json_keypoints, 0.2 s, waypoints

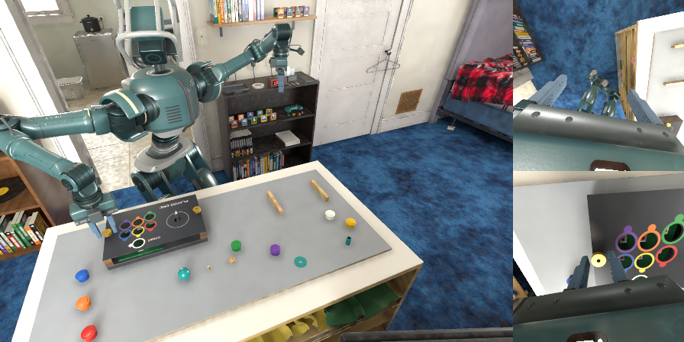R 212 -483 939, 1 1 -100, 46 89 1, 34. L 370 347 1172, 0 0 -100, 50 -86 0, 110. Base. Camera 923 -722 1573, -44 68 -58, 85 53 -2
{"right": {"points": [210.9, -483.6, 1058.9, 199.2, -506.5, 938.6, 224.3, -458.7, 939.2]}, "left": {"points": [370.2, 347.1, 1291.9, 403.1, 290.5, 1172.1, 337.8, 402.9, 1171.6]}, "base": [0.0, 0.0, 0.000]}

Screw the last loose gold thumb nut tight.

{"right": {"points": [211.3, -483.9, 1059.2, 207.0, -492.5, 939.1, 217.2, -473.2, 939.3]}, "left": {"points": [370.6, 347.2, 1292.6, 403.0, 290.7, 1172.7, 338.5, 403.6, 1172.5]}, "base": [0.7, 0.1, 0.000]}
